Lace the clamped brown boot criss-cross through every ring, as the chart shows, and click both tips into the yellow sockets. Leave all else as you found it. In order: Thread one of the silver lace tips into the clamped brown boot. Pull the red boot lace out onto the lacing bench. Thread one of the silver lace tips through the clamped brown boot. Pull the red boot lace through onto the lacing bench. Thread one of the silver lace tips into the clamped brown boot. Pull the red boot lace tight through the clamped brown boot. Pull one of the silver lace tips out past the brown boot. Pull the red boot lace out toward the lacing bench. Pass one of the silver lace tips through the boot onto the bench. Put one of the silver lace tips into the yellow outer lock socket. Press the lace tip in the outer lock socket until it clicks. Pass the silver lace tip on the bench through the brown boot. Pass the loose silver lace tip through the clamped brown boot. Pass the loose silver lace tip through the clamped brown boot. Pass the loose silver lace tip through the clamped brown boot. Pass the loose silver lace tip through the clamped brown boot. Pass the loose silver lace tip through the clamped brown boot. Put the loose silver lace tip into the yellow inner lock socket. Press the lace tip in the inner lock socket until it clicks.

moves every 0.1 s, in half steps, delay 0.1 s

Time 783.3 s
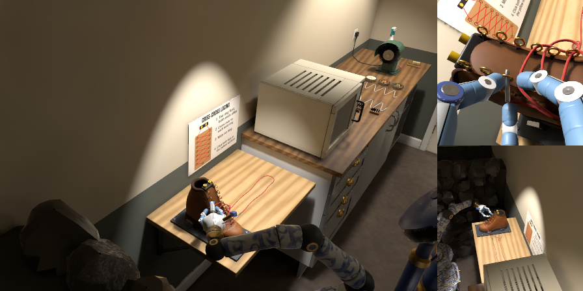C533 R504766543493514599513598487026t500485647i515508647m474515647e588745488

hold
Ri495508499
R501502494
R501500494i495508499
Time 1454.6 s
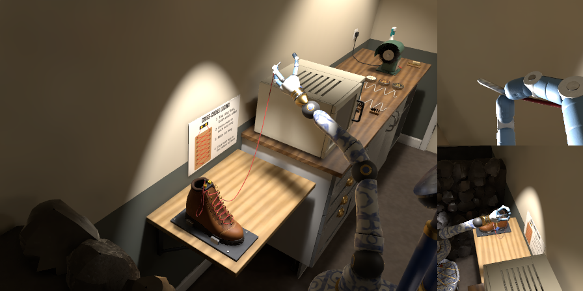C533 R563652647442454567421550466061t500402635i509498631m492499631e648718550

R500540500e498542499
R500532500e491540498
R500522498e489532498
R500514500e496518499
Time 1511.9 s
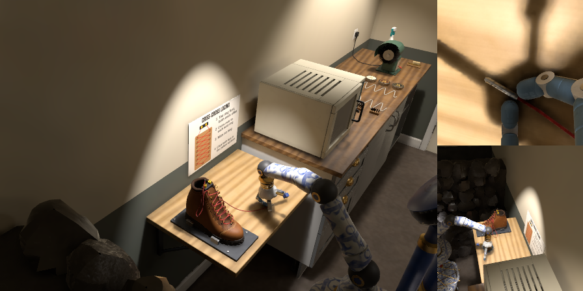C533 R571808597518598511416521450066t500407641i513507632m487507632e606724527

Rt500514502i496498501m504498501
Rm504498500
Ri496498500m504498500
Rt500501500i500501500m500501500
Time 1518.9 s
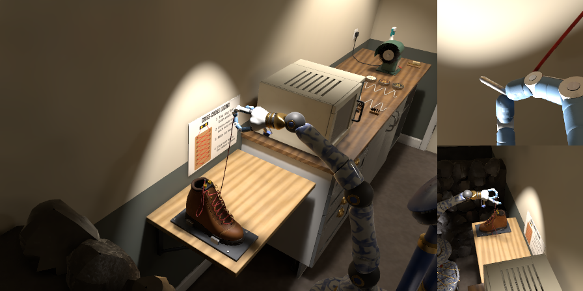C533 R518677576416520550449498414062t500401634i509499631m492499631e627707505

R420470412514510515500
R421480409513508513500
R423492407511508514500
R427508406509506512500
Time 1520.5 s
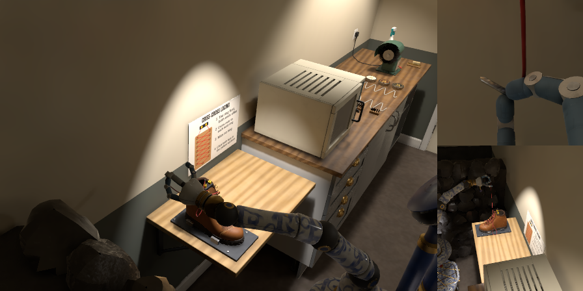C533 R463702504419493558442500419062t500401634i509499631m492499631e593725471

R460590450
R460592450
R462590451
R468586460
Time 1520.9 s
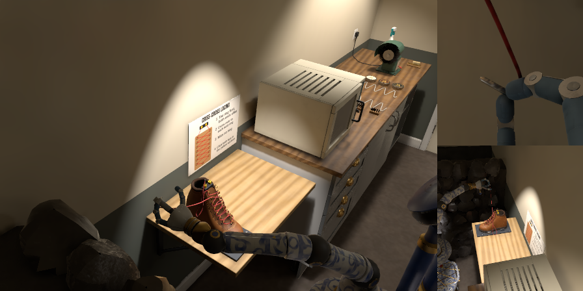C533 R454721493419493558442500419062t500401634i509499631m492499631e586734464

R474580469
R480576476
R483572479
R486570485
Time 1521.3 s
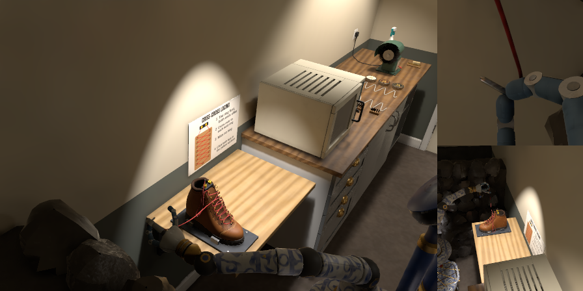C533 R449738487419493558442500419062t500401634i509499631m492499631e581743459

R487570489
R489572488
R489572488
R491572488
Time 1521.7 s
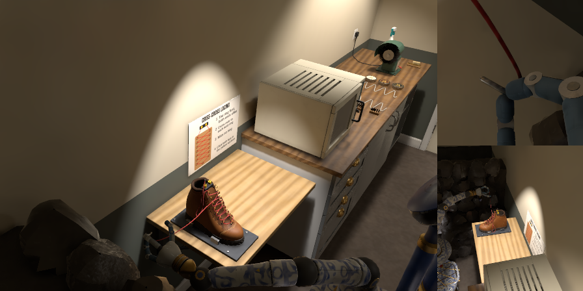C533 R446753484419494558442500419062t500401634i509499631m492499631e578751456

R491570488500498500500
R492554492
R495536495
R498518499
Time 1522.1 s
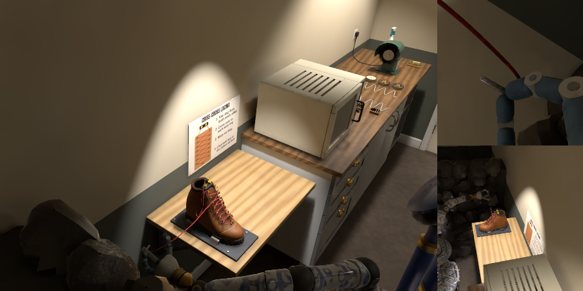C533 R444765482419493558442500418062t500401634i509499631m492499631e576758454

hold
hold
hold
hold
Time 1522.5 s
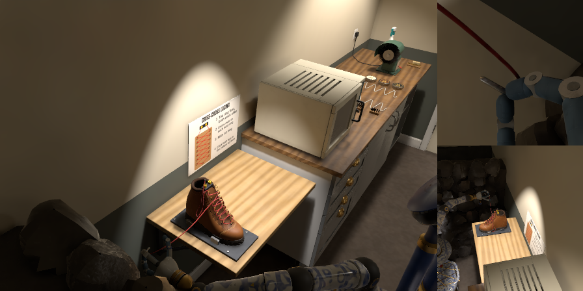C533 R444767482419493558442500418062t500401634i509499631m492499631e575759453

hold
hold
hold
hold
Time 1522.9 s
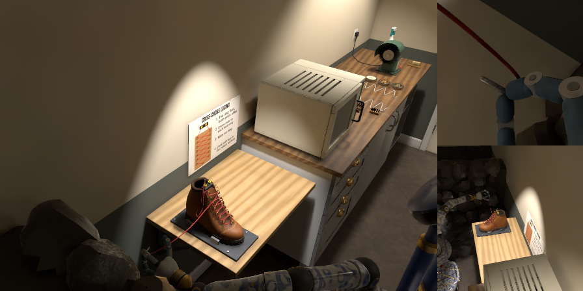C533 R444767482419493558442500418062t500401634i509499631m492499631e575759453

hold
hold
hold
hold
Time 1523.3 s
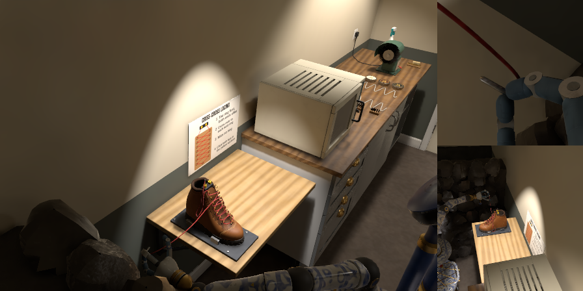C533 R444767482419493558442500418062t500401634i509499631m492499631e575759453

hold
hold
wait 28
R508498508499502496500
R519494520496504493500
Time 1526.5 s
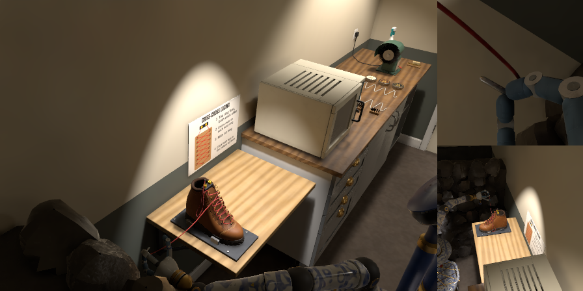C533 R444767482419494558442500418062t500401634i509499631m492499631e575759453

R535488537491508486500
R549486550487512480500
R562484562484516475500
R565482567483518473500
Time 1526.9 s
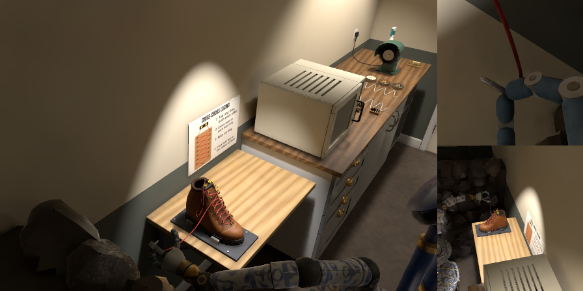C533 R452765491422506563437501422062t500401634i509499631m492499631e580749454

R568482570483518471500
R568484570483520471500
R566482571483520471500
R566484571485522473500
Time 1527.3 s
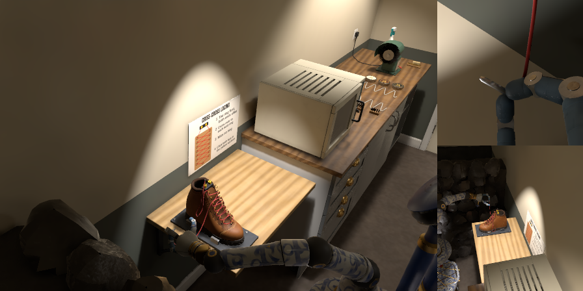C533 R467763505434528570429506430062t500401634i509499631m492499631e587734462

R566482571485522473500
R565484569488522474500
R559486566490520476500
R549492560492516481500
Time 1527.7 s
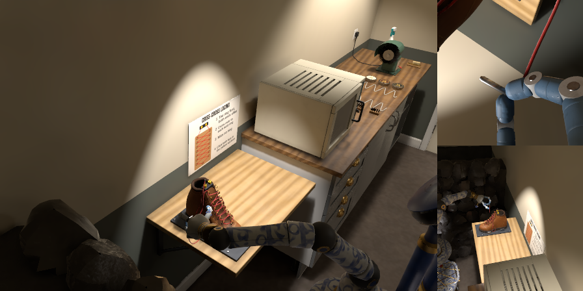C533 R480760519451545575421514440062t500401634i509499631m492499631e591726471

R537498553495512487500
R527502547496508493500
R521504544
R519506545
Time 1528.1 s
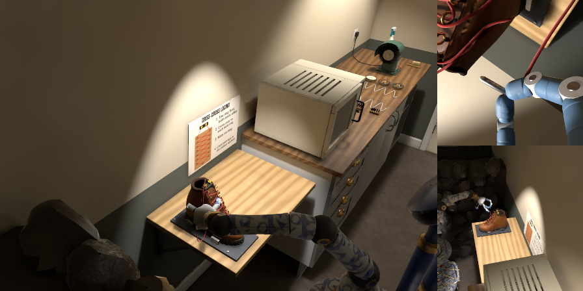C533 R488760530460551576419519445062t500401634i509499631m492499631e593723477

R519506545
R518506543
R515506540
R513504530
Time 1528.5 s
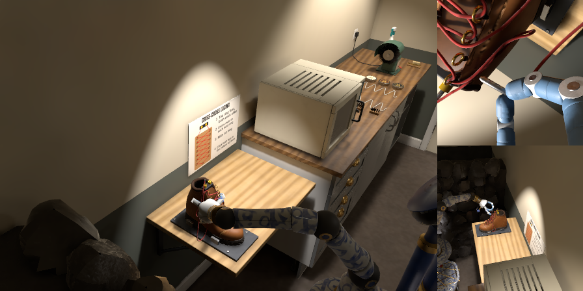C533 R491761539461551576418519445062t500401634i509499631m492499631e596721480

R508502515
hold
hold
hold
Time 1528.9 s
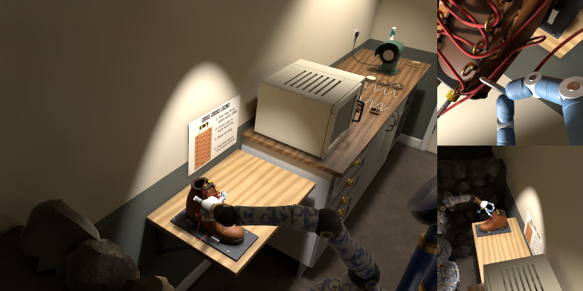C533 R493761542461551576418519445062t500401634i509499631m492499631e597720481

R500500500
hold
hold
hold
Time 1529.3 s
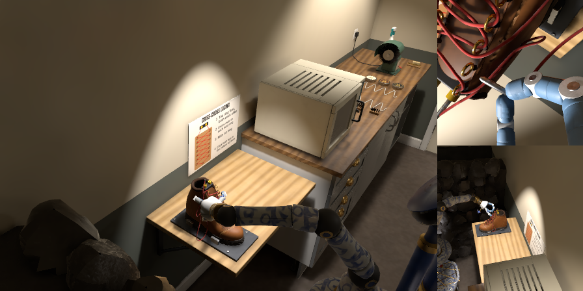C533 R492762542461551576418519445062t500401634i509499631m492499631e597720481

hold
hold
hold
hold
hold
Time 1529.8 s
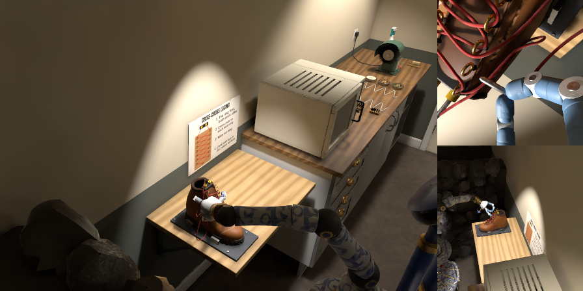C533 R492762542461551576418519445062t500401634i509499631m492499631e597720481

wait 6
R500500502500496498500
R503500503500492498500
R506498509497486497500
R509498510497482497500
R508500508497482497500
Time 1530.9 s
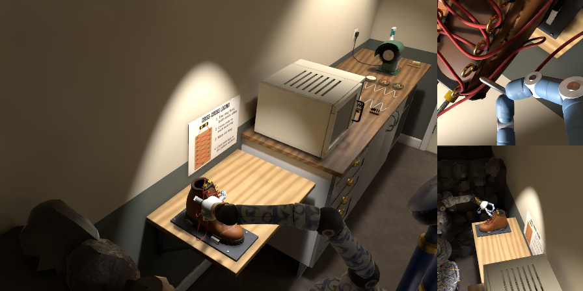C533 R493762543457552574422520441062t500401634i509499631m492499631e599718482

R505500503500488498500
R502498501500494500500
R502498501500498500500
hold
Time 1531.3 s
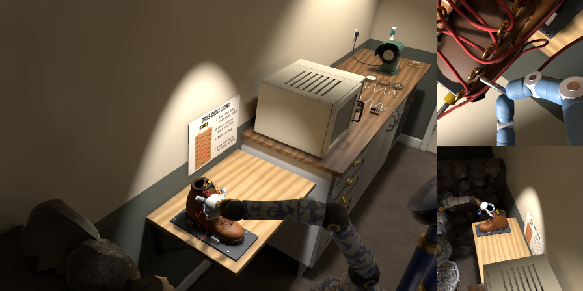C533 R494761544451553569428520434062t500401634i509499631m492499631e603715484

R500500500
hold
hold
hold
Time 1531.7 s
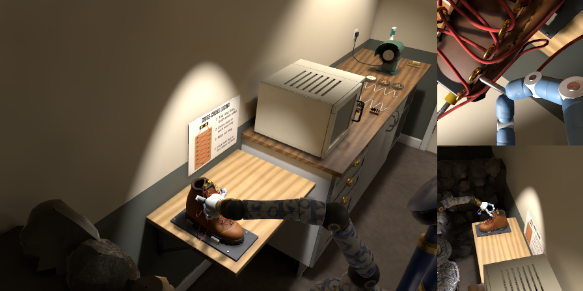C533 R494761544451554569428520434062t500401634i509499631m492499631e603715484

R500500500
hold
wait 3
R503500503
R505498505
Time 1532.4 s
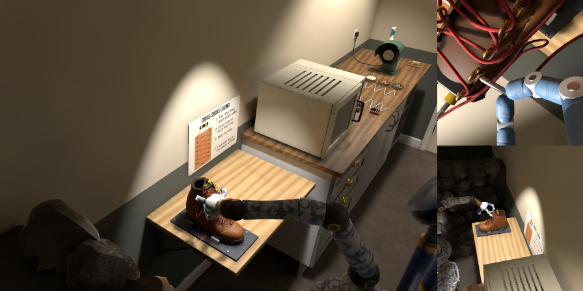C533 R494761544451554569428520434062t500401634i509499631m492499631e603715484

R508498508
R508498508
R508498508
R508498508
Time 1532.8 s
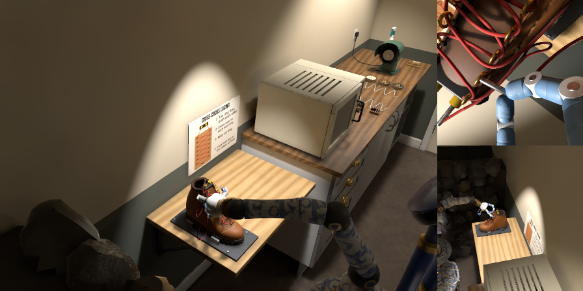C533 R495761545451554569428520434062t500401634i509499631m492499631e604715485

R508498508
R508498506
hold
R500500502
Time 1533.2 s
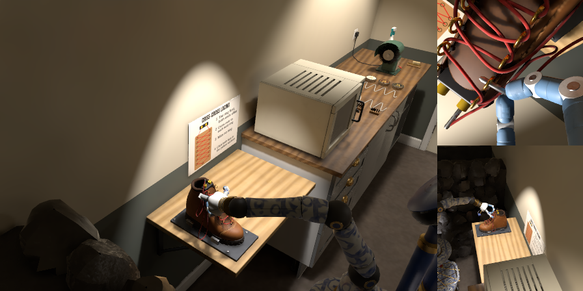C533 R497761547451554569428520434062t500401634i509499631m492499631e605714485

hold
hold
hold
R503500503498498500500
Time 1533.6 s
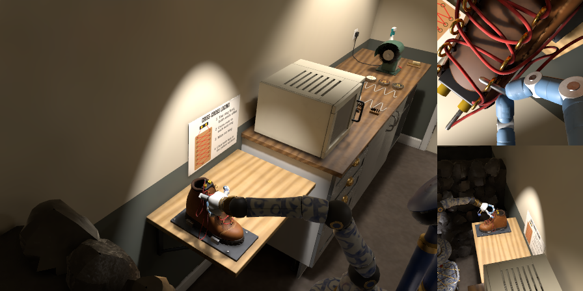C533 R497761547451554569428520434062t500401634i509499631m492499631e605714485

R505498505
R508498506498498500500
R508500506498498500500
R508500508498496500500
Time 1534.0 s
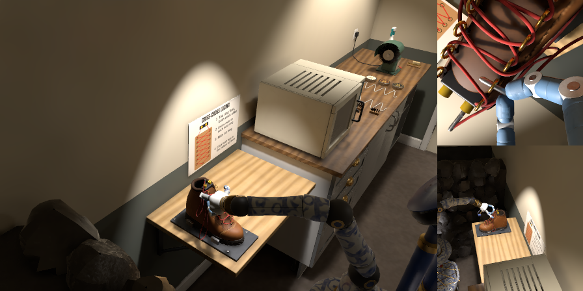C533 R498761547450554568429519433062t500401634i509499631m492499631e606713486

R506500509499496502500
hold
R502500501498500500500
hold
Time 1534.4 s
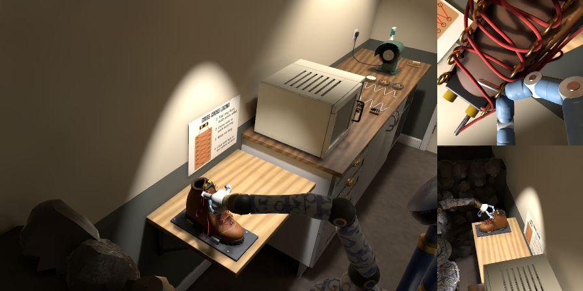C533 R499761549448554566430518431062t500401634i509499631m492499631e608712487

hold
hold
hold
hold
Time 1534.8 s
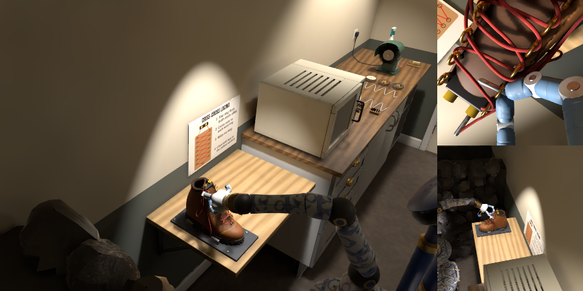C533 R499761549448555566430518431062t500400634i509499631m492499631e608712487

hold
hold
R500500502503506497500t500515509i531521515m469521515
R500500502505510497500t500537514i551534514m449534514
R500500500507512496500t500537511i556539509m443538509
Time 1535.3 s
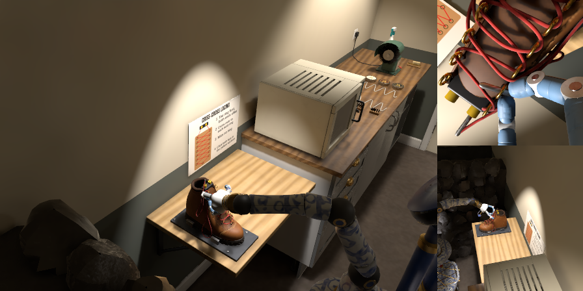C533 R499761549451554568428519433070t500407638i516506638m483507639e608713487

R499502502507512494500t500519505i551534501m466523501
R500498500507512494500t500501500i521514498m486510499
R503496493507512496500t500490500i508504501m493504501
R504494493505510497500t500487500m494503502
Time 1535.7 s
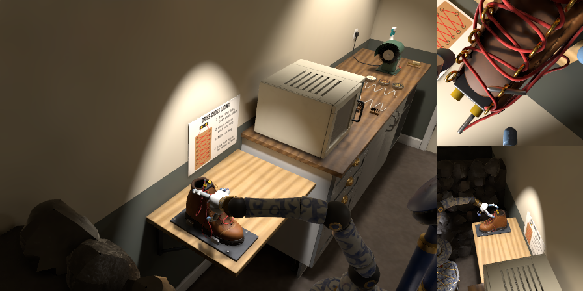C533 R500761549459553574424525440131t500432647i568540644m438536645e604715485

R506492490t500491500m496502501
R509490488502502500500t500498500i499499501
R513488485502500500500
R511488485506498492500
